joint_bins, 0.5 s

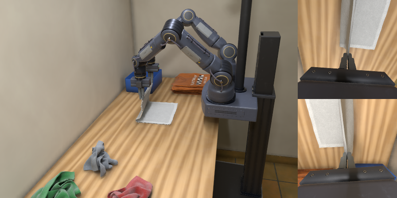R joints -14 52 6 80 -29 57 -60, 539 -60 172, 1 0 -100, 99 10 1, 3. L joints 7 41 13 93 -37 54 -56, 510 196 167, 0 0 -100, -99 -11 0, 3. Torso joints 575. Base. Camera -35 1531 809, 32 -85 -41, -94 -33 -5

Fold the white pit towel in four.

123 115 120 187 117 85 153 0 124 118 117 181 112 89 156 12 128 128 128 128
